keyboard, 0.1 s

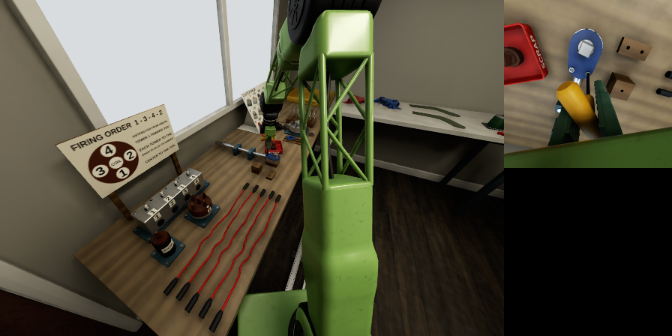R 85 495 766, 0 100 0, 6 0 -100, 20. Base. Head -4 40. Camera 605, 0 64 77, 100 0 0

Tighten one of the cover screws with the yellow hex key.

> w1 e6 x20
